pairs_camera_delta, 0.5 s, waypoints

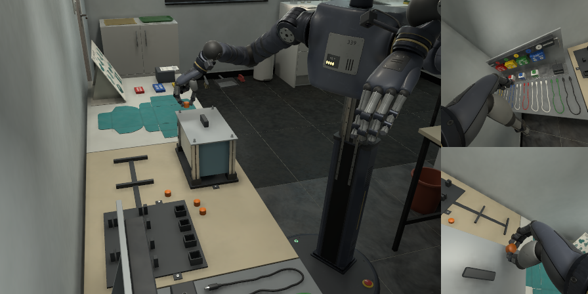R -131 -172 1506, 0 88 47, -100 3 -6, 15, tips 15 31 124, 23 62 125, 6 60 125, -10 43 56, -22 42 51. L 288 -44 738, -1 88 48, 70 -34 63, 96, tips 15 12 123, 21 -106 124, 4 -106 125, -13 -107 122, -28 -104 102. Base. Camera 1638, 1 -88 -48

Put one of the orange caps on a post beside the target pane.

R: position x=-37 y=-13 z=+87 rotation rx=+0.4 ry=+2.0 rz=+1.5 grip=-15 thumb thumb_x=+1 thumb_y=+13 thumb_z=-4 index index_x=-1 index_y=-8 index_z=-2 middle middle_x=+1 middle_y=-4 middle_z=-2 ring ring_x=+0 ring_y=+0 ring_z=+0 little little_x=+0 little_y=+0 little_z=+0 | L: position x=+0 y=+0 z=+0 rotation rx=-0.1 ry=+0.0 rz=+0.0 | base forward=+0 left=+0 turn_left=+0.0
